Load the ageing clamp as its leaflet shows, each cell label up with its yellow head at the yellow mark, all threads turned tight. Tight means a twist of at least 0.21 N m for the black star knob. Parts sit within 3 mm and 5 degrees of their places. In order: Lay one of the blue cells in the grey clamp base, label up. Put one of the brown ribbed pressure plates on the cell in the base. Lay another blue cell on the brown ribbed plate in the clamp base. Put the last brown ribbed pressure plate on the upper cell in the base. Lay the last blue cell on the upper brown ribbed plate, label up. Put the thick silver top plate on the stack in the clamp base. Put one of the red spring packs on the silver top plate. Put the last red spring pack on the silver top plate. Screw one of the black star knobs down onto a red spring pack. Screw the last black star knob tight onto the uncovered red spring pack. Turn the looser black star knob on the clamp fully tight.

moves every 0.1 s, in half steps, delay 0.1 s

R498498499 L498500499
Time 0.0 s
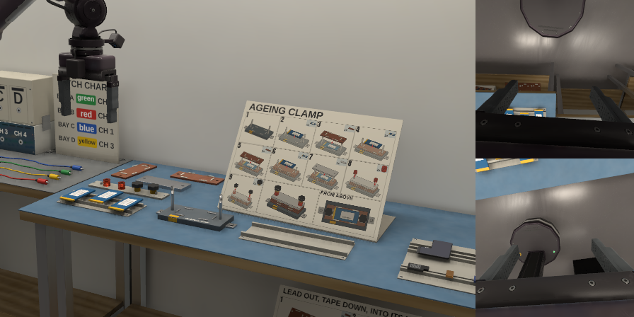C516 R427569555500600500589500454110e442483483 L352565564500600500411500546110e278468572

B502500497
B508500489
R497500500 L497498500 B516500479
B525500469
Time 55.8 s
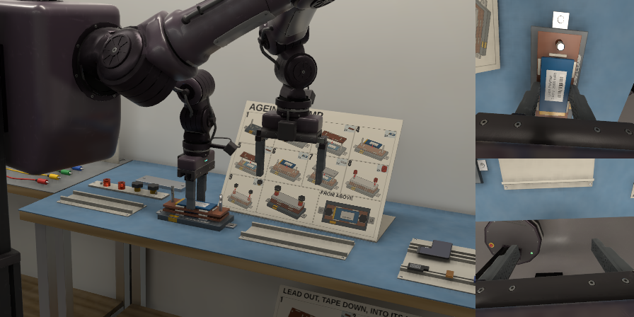C516 R530592537500600500594500465110e526494467 L480631599500600500460500408043e416526614

hold
L497500500500500500511
hold
R497498500
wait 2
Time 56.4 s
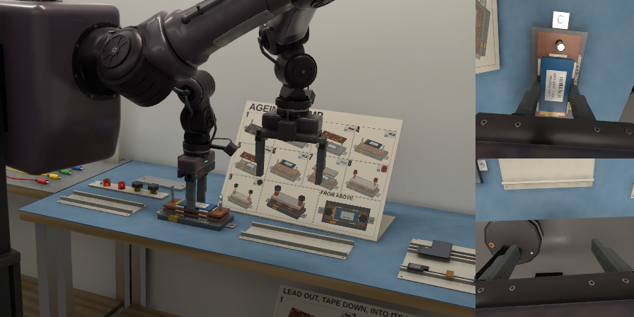C516 R530592537500600500594500465110e526494467 L480631599500600500460500408047e416527614

hold
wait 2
L496476499
L496452502500500500516
L496432507
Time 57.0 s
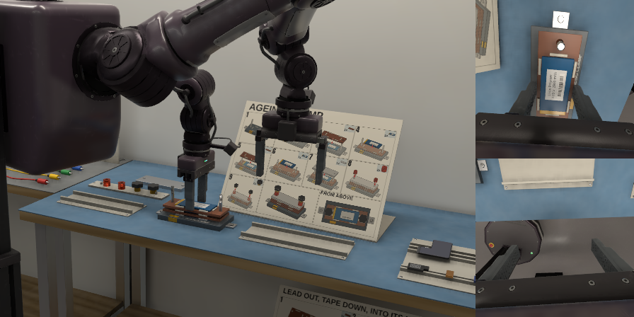C516 R530592537500600500594500465110e526494467 L480629599500600500460500408054e416526615

L490428518
L477450553500502500500
L465480587
L457496607500502500500e459490518
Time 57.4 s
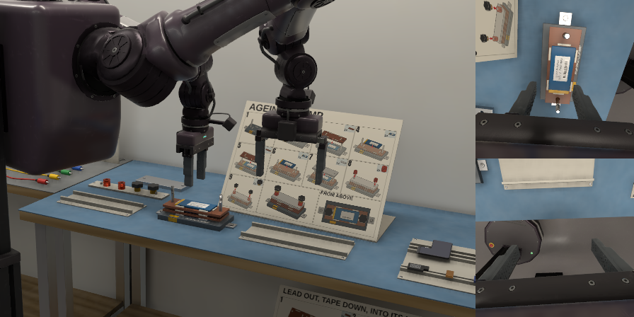C516 R530592537500600500594500465110e526494467 L478616605500600500460500408054e410518617

L454502610e462490515
L454504610500502500500
L457506609500504500500
L457506609500504500500
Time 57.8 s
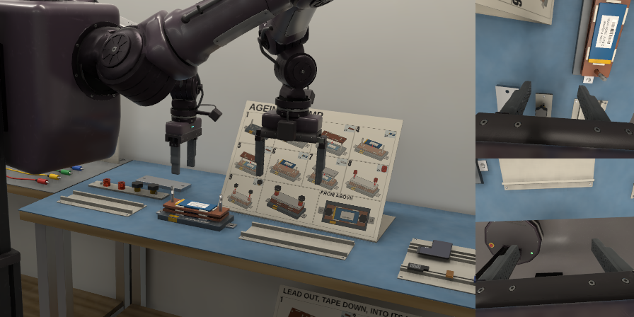C516 R530592537500600500594500465110e526494467 L469616629500600500459500409070e401516621

L455506608
L458506602501502498500e495524506
L461506592e505528504
L470504568502502501500e514520499
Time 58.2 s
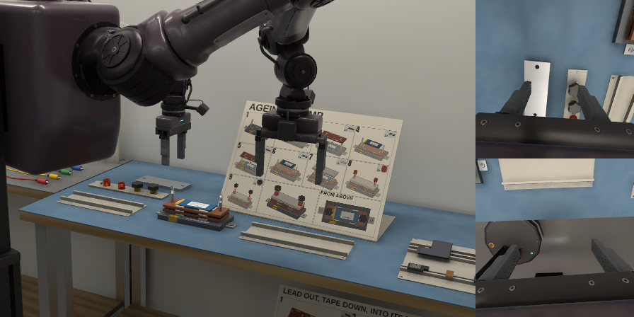C516 R530592537500600500594500465110e526494467 L460618653500600500456500410070e397519622

L479500545e518518497
L489500522e513512497
hold
hold
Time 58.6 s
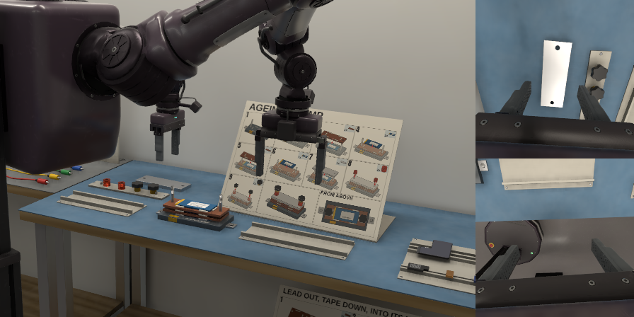C516 R530592537500600500594500465110e526494467 L456619665500600500455500410070e399522622

hold
L497498497
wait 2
L498500496
hold
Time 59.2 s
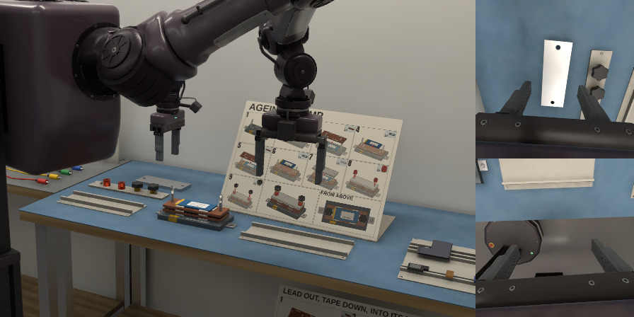C516 R530592537500600500594500465110e526494467 L456619665500600500456500410070e399522622

L497498497
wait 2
L490522500
L485546503e501542506
L483560505
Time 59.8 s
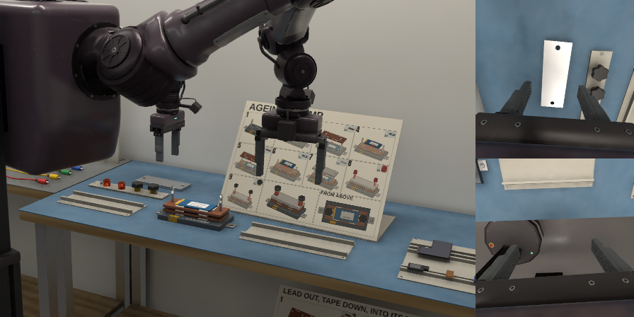C516 R530592537500600500594500465110e526494467 L455620664500600500456500410070e399523623

L483564505
L489556501
L494544498
L497532497
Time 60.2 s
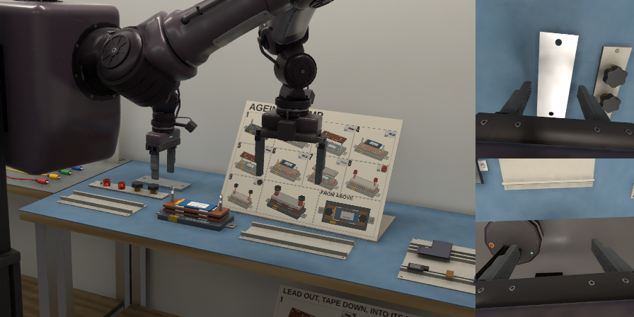C516 R530592537500600500594500465110e526494467 L452634666499600500456500410070e399532623

L497522497
L497510500
hold
hold
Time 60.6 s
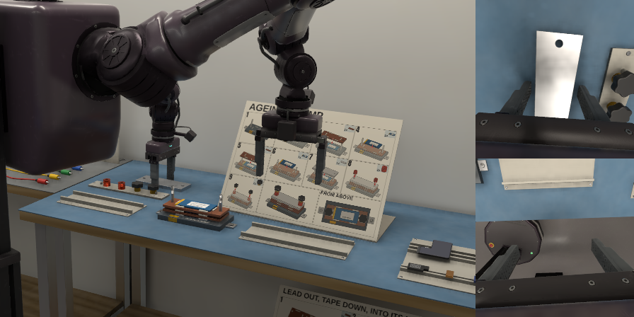C516 R530592537500600500594500465110e526494467 L452639666499600500456500410070e400535623

L500498497500500500476
hold
L497498497
hold
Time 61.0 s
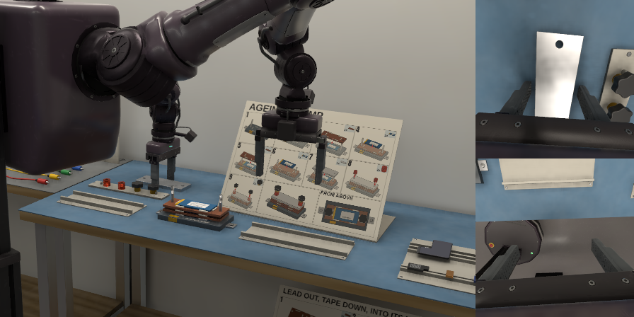C516 R530592537500600500594500465110e526494467 L453639666499600500455500410070e401535622

hold
hold
hold
hold
L499478494
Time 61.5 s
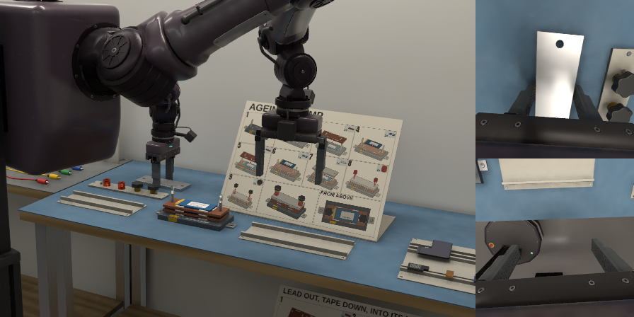C516 R530592537500600500594500465110e526494467 L452639666499600500456500410056e400535622

L501456486
L512446463500500497500
L522448435498498499500
L533448416500498500500
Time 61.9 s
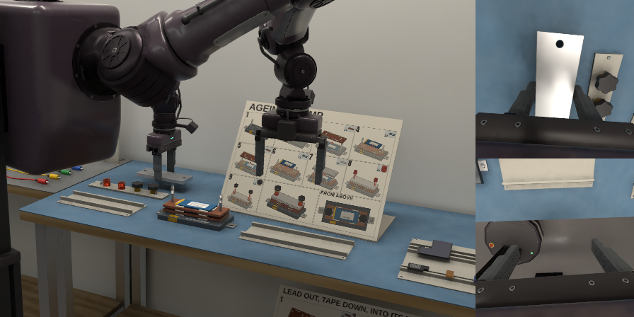C516 R530592537500600500594500465110e526494467 L455631660500600500456500410056e397530624

L539448405500498500500
L540448401
L540450398500498500500
L541458396500496500500
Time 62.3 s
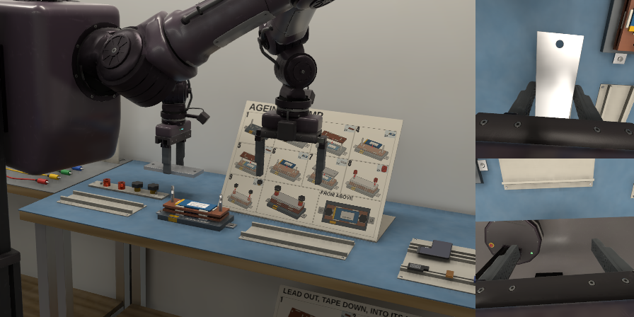C516 R530592537500600500594500465110e526494467 L463620640500600501457501410056e395524624

L541468394
L543482393
L543494393498498499500e557484474
L540498398e557482472
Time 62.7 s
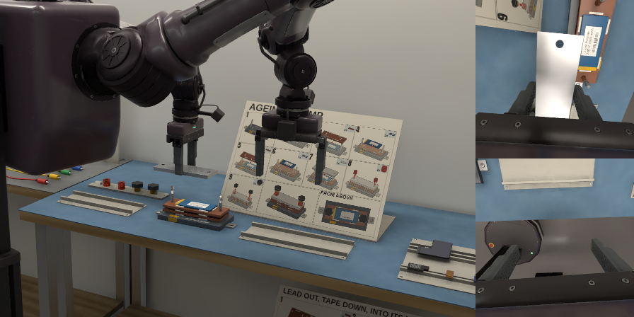C516 R530592537500600500594500465110e526494467 L473615616500600500459501409056e402521621

L534498411500498500500
L521512440
L510522469
L502516488
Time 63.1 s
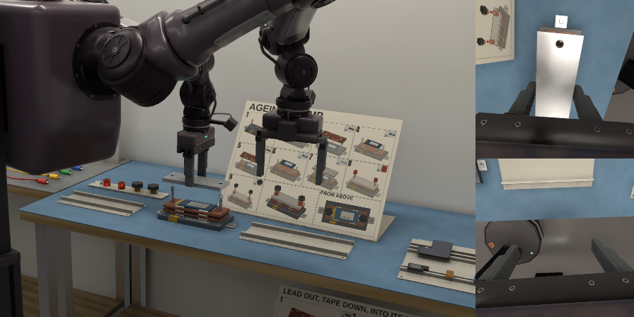C516 R530592537500600500594500465110e526494467 L480617600500600501460501408056e412520616

L500504497498500499500
hold
L496496499
hold
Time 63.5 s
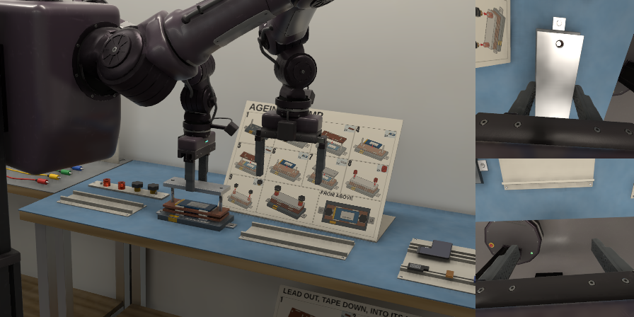C516 R530592537500600500594500465110e526494467 L480619599500600500460500408056e413521616

L497502500
L497508500
L497510500
L496508499
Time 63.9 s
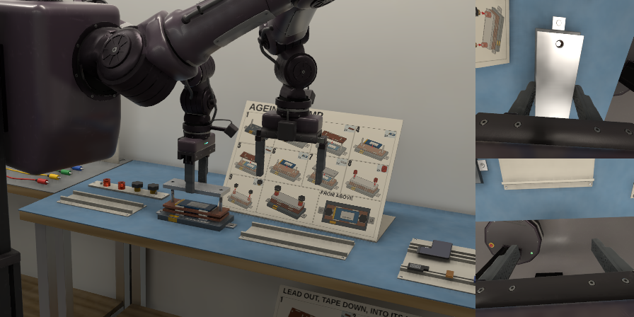C516 R530592537500600500594500465110e526494467 L480620599500600500460500408056e413522616

L496504499
hold
hold
L498508499
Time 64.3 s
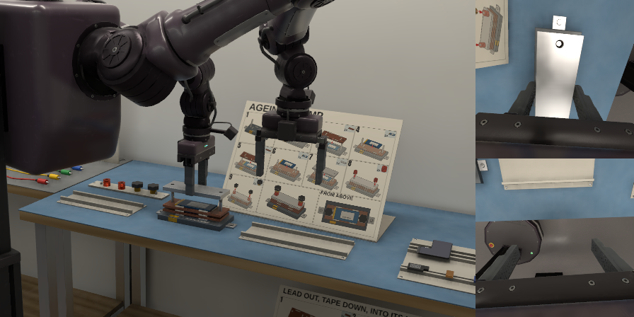C516 R530592537500600500594500465110e526494467 L480621599500600500460500408056e414523616

L498520499
L497526500
L496526499
L496522499
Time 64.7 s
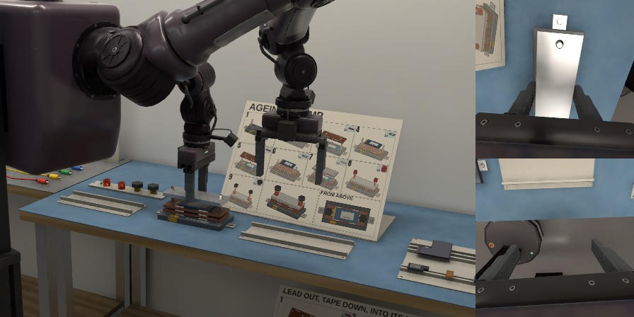C516 R530592537500600500594500465110e526494467 L480626599500600500460500408056e415525615

L498516499
L498508499
hold
hold
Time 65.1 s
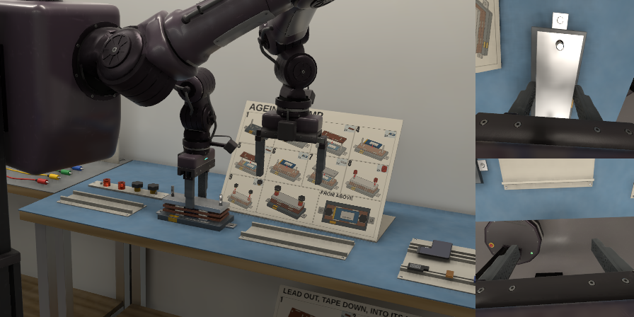C516 R530592537500600500594500465110e526494467 L480629599500600500460500408056e415527615

L496500499500498500510
hold
hold
hold
hold
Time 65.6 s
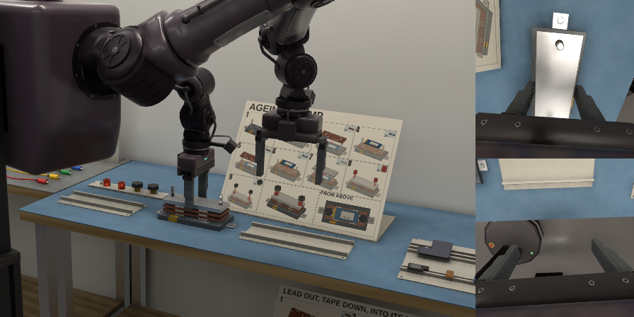C516 R530592537500600500594500465110e526494467 L480629599500600500461500408066e415528615

hold
L498484499
L498462499500502500500
L491442505500498500467
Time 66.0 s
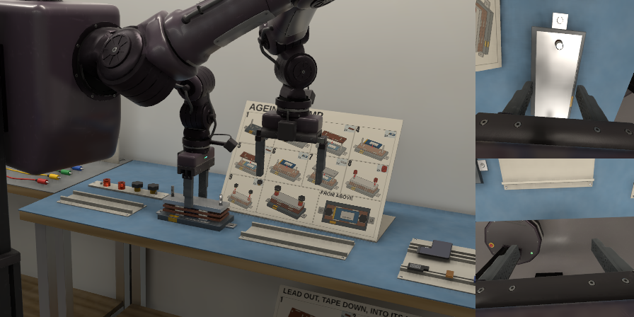C516 R530592537500600500594500465110e526494467 L480627599500600500461500408066e415527615

L479434516500492500500
L457446534500482500500
L429474558500470500500
L411496574500462500500
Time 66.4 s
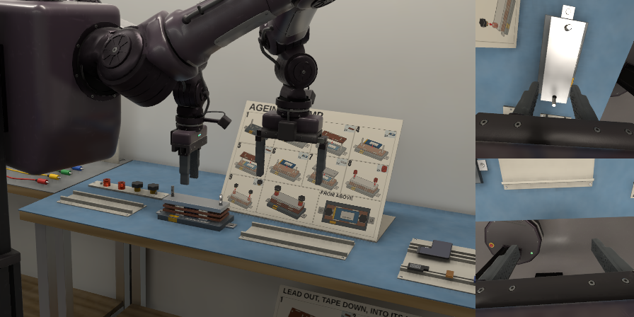C516 R530592537500600500594500465110e526494467 L474615604500600500470500405040e408520618

L404502579500458500500
L404502579500458500500e411498520
L405502578499458502500
L407502576500458500500
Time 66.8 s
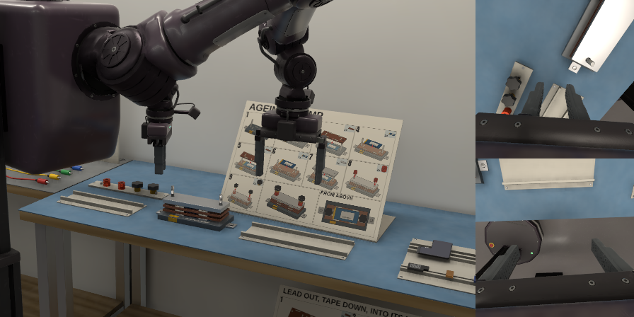C516 R530592537500600500594500465110e526494467 L453616622500600500501500400033e387520625

L405504578500458500500
L405506578500458500500
L406506580500458500500
L410504576502460501500
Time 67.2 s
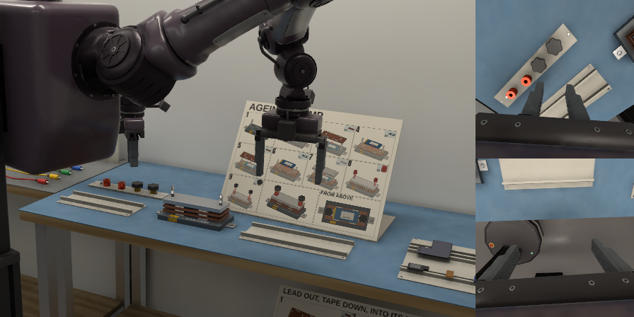C516 R530592537500600500594500465110e526494467 L433617640501600500533500406033e367522626

L415504570502462501500
L430502557500470500500e468502492
L449502541500478500500
L470500524502486501500
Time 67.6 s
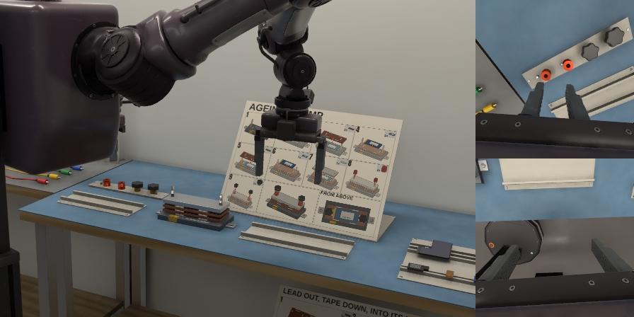C516 R530592537500600500594500465110e526494467 L416618654501600500556499417033e354524624

L488500508
L497498500
hold
hold
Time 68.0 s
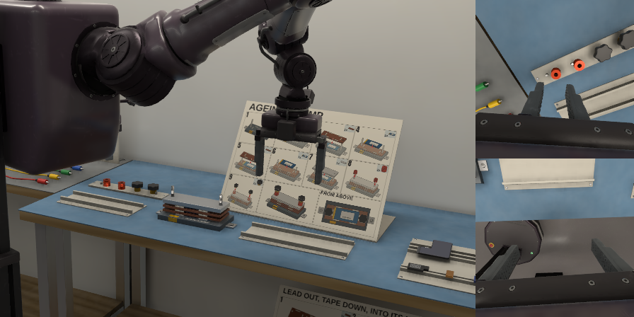C516 R530592537500600500594500465110e526494467 L414618656500600500560500420033e352524623

hold
hold
L501498498
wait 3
L500520497
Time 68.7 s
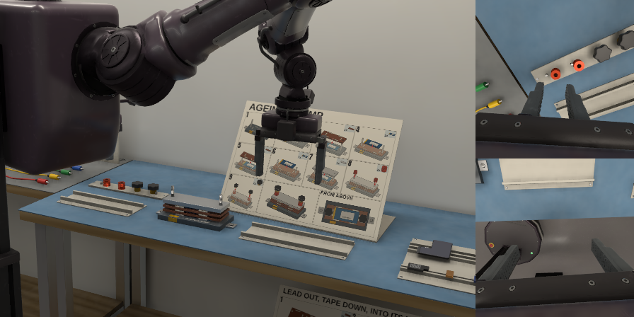C516 R530592537500600500594500465110e526494467 L414618656500600500560500420033e352524623

L498542496
L498552496
L501554496
L500546497
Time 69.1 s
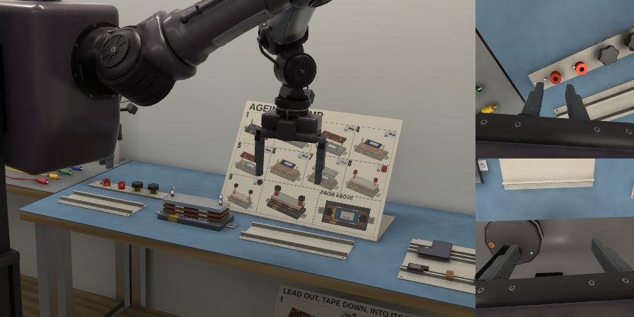C516 R530592537500600500594500465110e526494467 L414626656500600500560500420033e354527624

L500536497
L500526497
L498518499
L498510499
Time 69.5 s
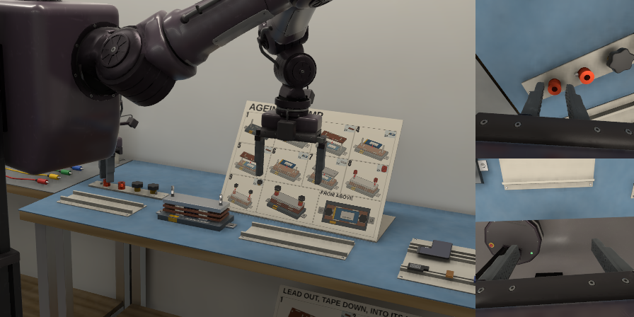C516 R530592537500600500594500465110e526494467 L414635656500600500560500420033e356530625

hold
hold
L500498497500500500479
hold
hold
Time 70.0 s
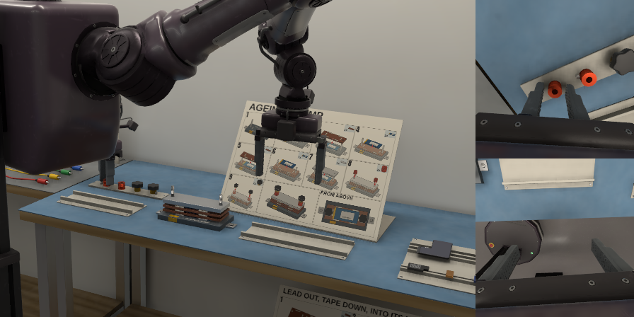C516 R530592537500600500594500465110e526494467 L414636656500600500560500420033e356531625

hold
hold
hold
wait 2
L502476494500502500500
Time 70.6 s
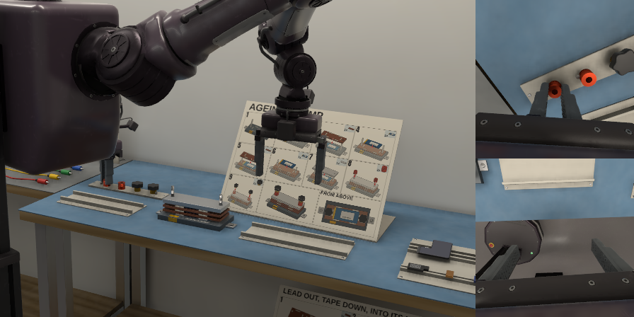C516 R530592537500600500594500465110e526494467 L414636656500600500560500420018e357531625

L513454485500506500500
L538450464500514500500
L561458439500524500500e533478507
L577462421500532500500e552476509
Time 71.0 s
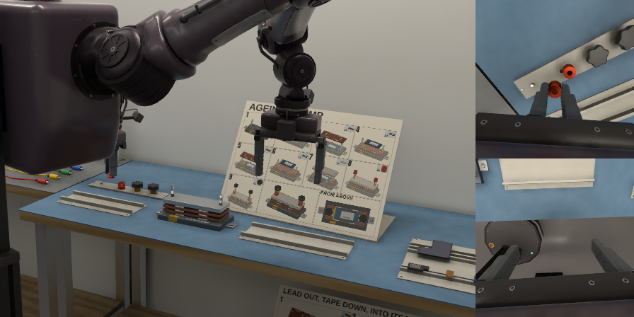C516 R530592537500600500594500465110e526494467 L420628650500600500553500415018e356528625

L587462413500534500500
L588462412500536500500
L588462412500536500500
L588462412498536499500
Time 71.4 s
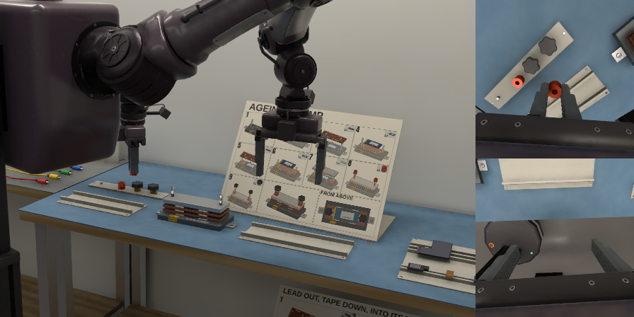C516 R530592537500600500594500465110e526493468 L439620632500600501529501404018e368524626

L588464412498536499500e593466491
L581468417500534500500e598458482
L575472424500530500500e591468477
L559480440500524500500e566486482
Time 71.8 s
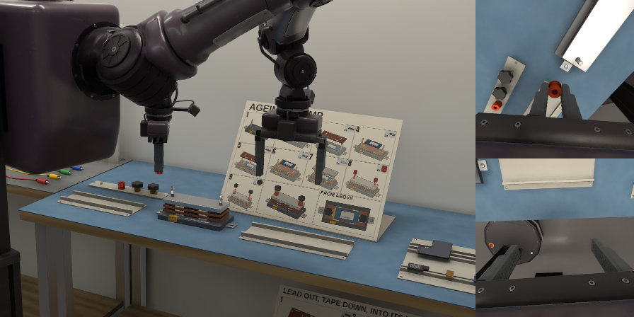C516 R530592537500600500594500465110e526494467 L458613613500600501502501400018e387517624

L540486458498518499500
L516492480
L501496496
hold
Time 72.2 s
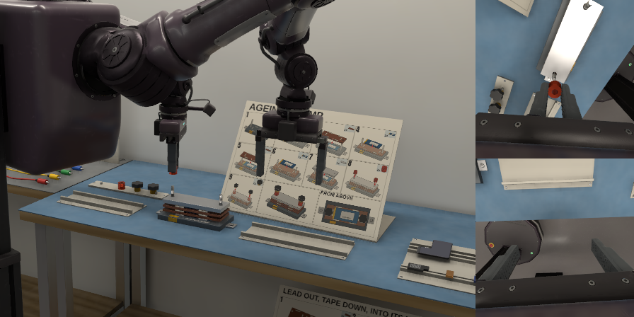C516 R530592537500600500594500465110e526494467 L466610606500600500492500400018e398515621

hold
hold
hold
L497500500
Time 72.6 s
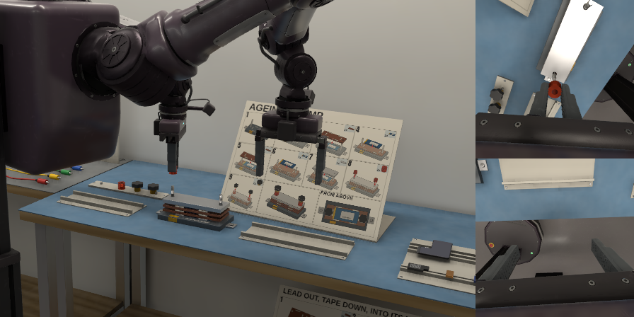C516 R530592537500600500594500465110e526494467 L465610606500600500492500400018e398515621

hold
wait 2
L497512500
L497526500
L496532499
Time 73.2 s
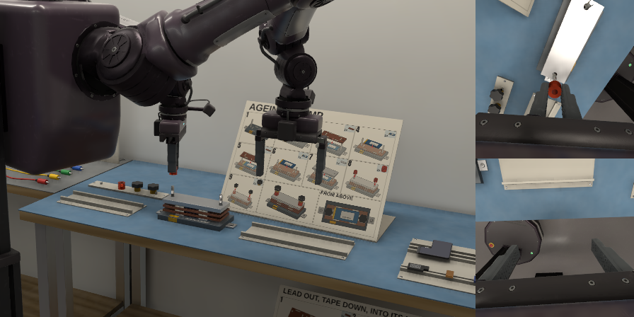C516 R530592537500600500594500465110e526494467 L465611606500600500492500400018e398515621

L496532499
L497526500
L497518500
L497508500
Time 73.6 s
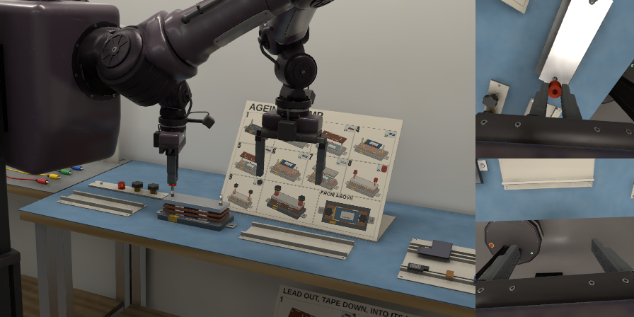C516 R530592537500600500594500465110e526494467 L465618606500600500492500400018e399519622

hold
hold
L497512500
L497524500
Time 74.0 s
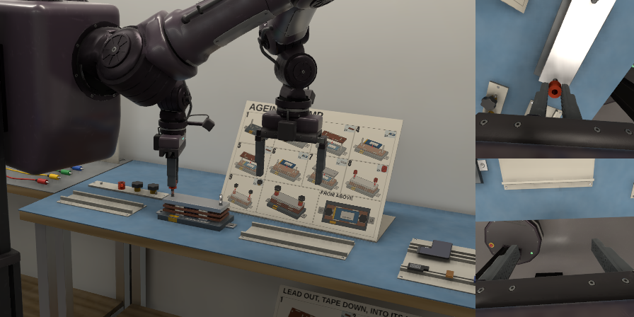C516 R530592537500600500594500465110e526494467 L465620606500600500492500400018e399520622

L497526497
L498520499
hold
hold
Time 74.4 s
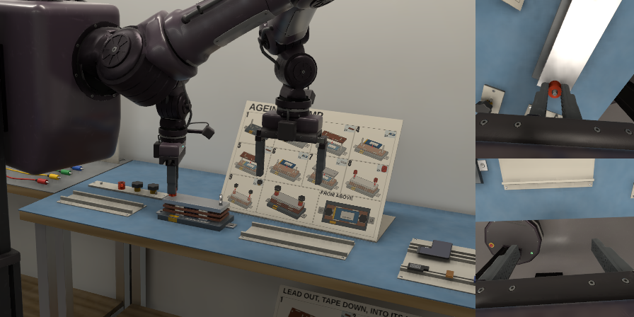C516 R530592537500600500594500465110e526494467 L465625606500600500492500400018e400523622

L496500499
hold
hold
hold
L497500500500500500512
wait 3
